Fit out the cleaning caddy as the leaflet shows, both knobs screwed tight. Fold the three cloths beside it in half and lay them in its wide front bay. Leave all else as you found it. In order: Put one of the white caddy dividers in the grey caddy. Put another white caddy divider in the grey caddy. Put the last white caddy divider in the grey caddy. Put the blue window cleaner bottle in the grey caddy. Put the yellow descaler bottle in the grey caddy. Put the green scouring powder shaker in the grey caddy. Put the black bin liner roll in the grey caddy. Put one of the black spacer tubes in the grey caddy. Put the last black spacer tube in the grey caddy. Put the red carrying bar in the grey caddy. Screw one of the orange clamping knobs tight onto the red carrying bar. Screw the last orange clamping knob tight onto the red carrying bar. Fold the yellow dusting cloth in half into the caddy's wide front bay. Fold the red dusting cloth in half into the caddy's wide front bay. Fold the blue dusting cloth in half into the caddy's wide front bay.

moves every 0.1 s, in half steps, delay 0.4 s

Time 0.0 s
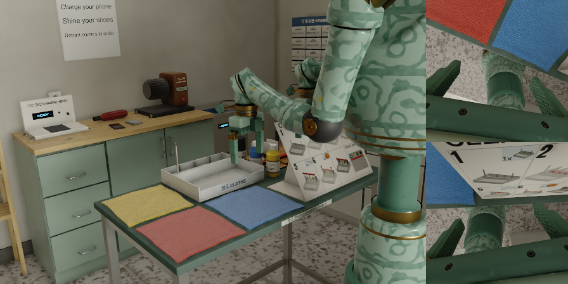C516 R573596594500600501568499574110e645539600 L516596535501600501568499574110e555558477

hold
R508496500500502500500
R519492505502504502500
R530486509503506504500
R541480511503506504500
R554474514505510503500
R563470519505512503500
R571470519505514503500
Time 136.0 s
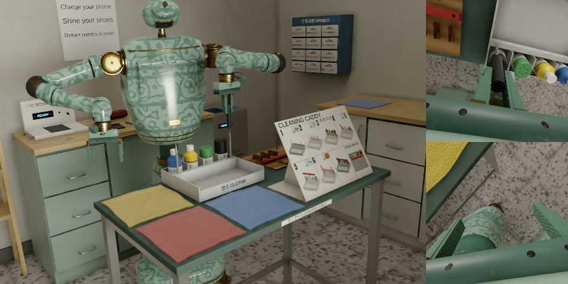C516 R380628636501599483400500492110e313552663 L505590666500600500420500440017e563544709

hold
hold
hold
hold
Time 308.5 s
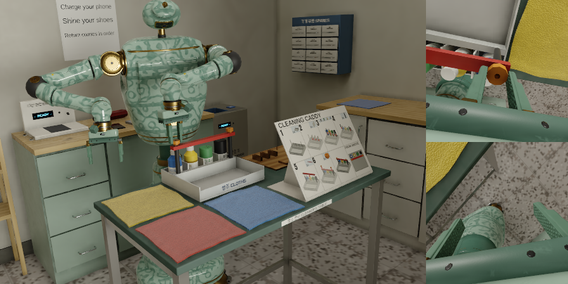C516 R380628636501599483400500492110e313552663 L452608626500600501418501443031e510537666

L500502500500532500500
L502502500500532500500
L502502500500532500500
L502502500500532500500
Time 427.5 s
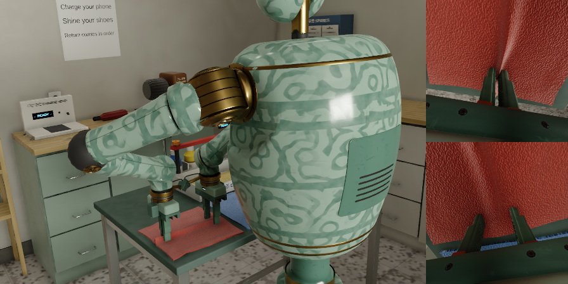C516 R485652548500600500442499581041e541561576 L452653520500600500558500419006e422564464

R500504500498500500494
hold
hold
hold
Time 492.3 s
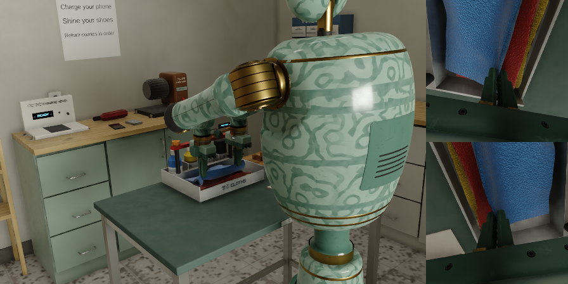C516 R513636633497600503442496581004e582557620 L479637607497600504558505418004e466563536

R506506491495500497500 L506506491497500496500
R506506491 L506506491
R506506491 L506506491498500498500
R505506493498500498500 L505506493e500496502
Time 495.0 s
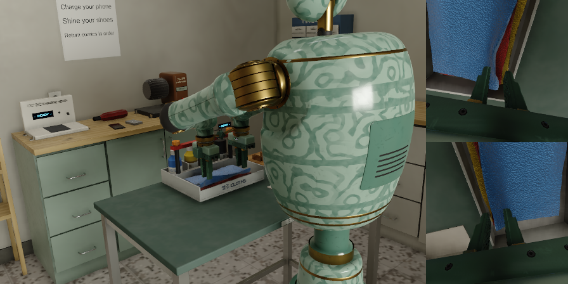C516 R517634627500600500442500582022e585557621 L483636601500600501558500418022e464562534

R490446467 L485446464
R491450461 L484450458
R490458455500500498500 L483458452
R489464453 L482464448
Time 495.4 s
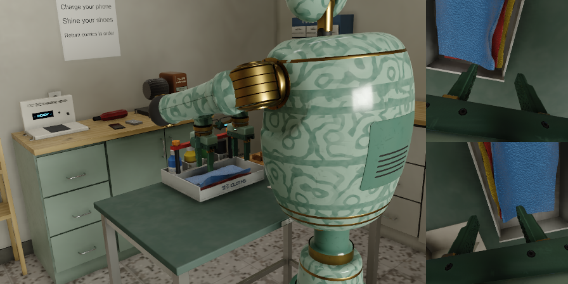C516 R515623622500600501442499582075e585550623 L481624596500600500558501418075e457556530

R491470451 L481468444
R490472449 L483474440
R492474447 L483476440
R492474445 L483476440
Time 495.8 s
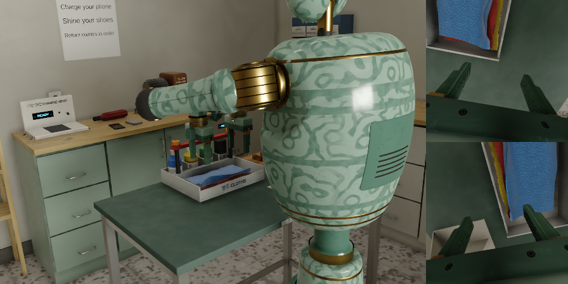C516 R513614614500600500442499582080e584543623 L478615587500600501558501418080e450550522

R490476447 L483476440
R490476447 L483476440
R491478451 L483476444
R492480457 L487480452
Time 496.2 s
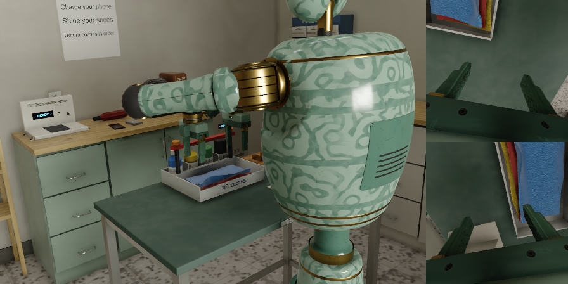C516 R511608603500600501442499582080e580539622 L474609575500600501558501418080e443546511

R493482463 L488484459
R494486471 L489486465
R498488478 L491488475
R499492484 L495492483
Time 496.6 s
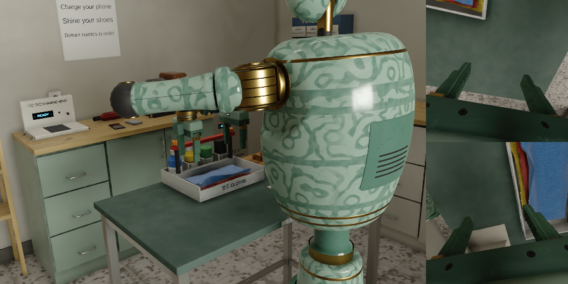C516 R508603593500600501442499582080e575535619 L470604563500600500558501418080e439542499

hold
hold
R500500500
hold
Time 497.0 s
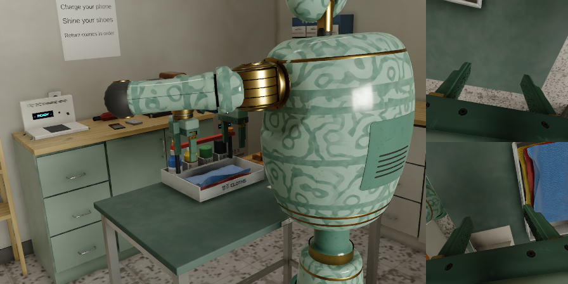C516 R507600587500600501442499582080e572532617 L468601557500600500558500418080e438540491

hold
hold
hold
hold
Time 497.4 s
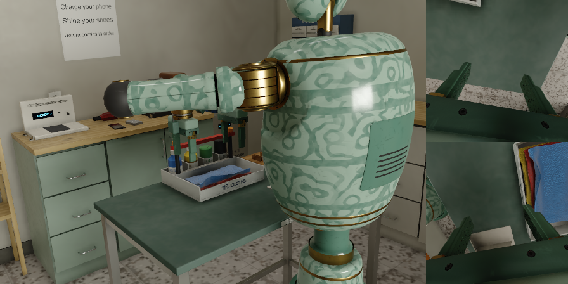C516 R507600586500600500442500582080e571532617 L468601556500600500558500418080e438540490

hold
hold
hold
hold
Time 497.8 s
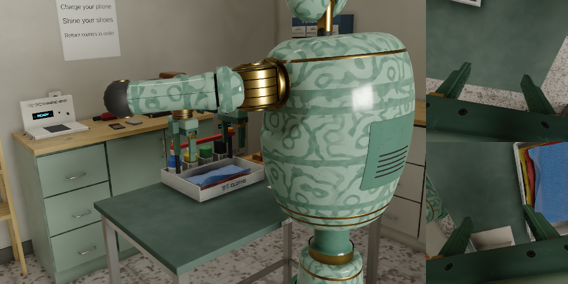C516 R507600586500600500442500582080e571532617 L468601556500600500558500418080e438540490

done
